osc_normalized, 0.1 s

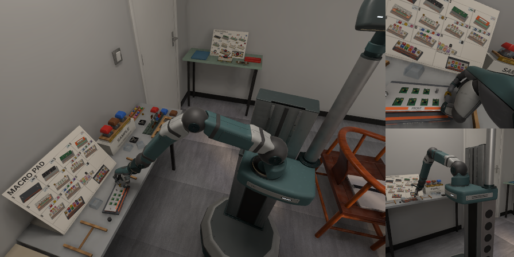R 311 -653 780, 38 -6 -92, -15 -99 0, 3, tips 18 33 107, 19 58 109, 6 45 63. Base. Camera 696 -69 1691, -69 -31 -65, -41 91 1

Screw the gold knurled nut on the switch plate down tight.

[0.000, 0.000, -0.003, 0.000, 0.000, 0.000, 0.91, -0.002, -0.028, 0.006, -0.003, 0.028, 0.007, 0.000, 0.000, 0.000, 0.000, 0.000, 0.000]
